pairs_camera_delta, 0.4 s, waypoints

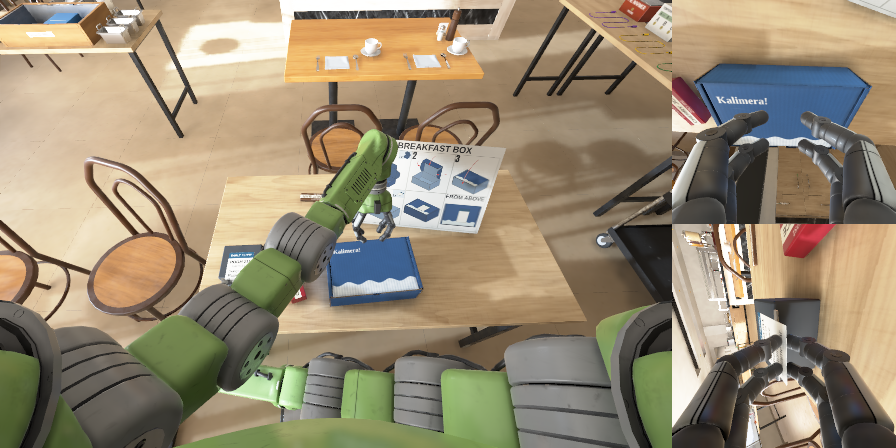R -290 181 778, -4 -51 86, 2 86 51, 0, tips 19 -9 147, 18 7 147, -18 7 147, -18 -9 147. L 103 28 776, 3 80 61, 99 -8 6, 35, tips 19 26 146, 18 -25 147, -18 -25 147, -18 25 147. Base. Head 0 57. Camera 828, 0 -54 -84

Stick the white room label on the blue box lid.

R: position x=+1 y=-11 z=-9 grip=-1 thumb thumb_x=+0 thumb_y=+8 thumb_z=-4 index index_x=+0 index_y=-10 index_z=-5 middle middle_x=+0 middle_y=-11 middle_z=-5 ring ring_x=+0 ring_y=+12 ring_z=-6 | L: position x=+0 y=+0 z=+0 grip=+1 thumb thumb_x=+0 thumb_y=+0 thumb_z=+0 index index_x=+0 index_y=+0 index_z=+0 middle middle_x=+0 middle_y=+0 middle_z=+0 ring ring_x=+0 ring_y=+0 ring_z=+0 | base forward=+0 left=+0 turn_left=+0.0 | head pan=-0.1 tilt=-0.1
